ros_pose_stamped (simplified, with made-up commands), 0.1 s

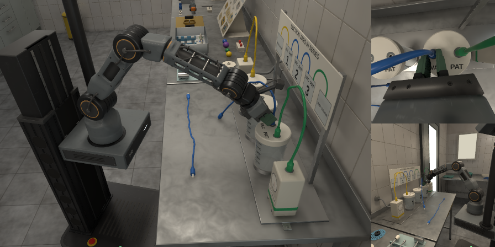R 692 -9 198, 63 20 -75, 33 -94 3, 15. Base. Camera 641 -838 795, -22 76 -61, 97 24 -5
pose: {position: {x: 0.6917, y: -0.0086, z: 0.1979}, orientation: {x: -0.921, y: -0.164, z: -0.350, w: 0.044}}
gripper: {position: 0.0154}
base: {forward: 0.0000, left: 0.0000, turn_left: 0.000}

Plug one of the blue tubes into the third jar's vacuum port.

pose: {position: {x: 0.6916, y: -0.0065, z: 0.1738}, orientation: {x: -0.939, y: -0.103, z: -0.327, w: 0.024}}
gripper: {position: 0.0004}
base: {forward: -0.0001, left: 0.0000, turn_left: 0.000}
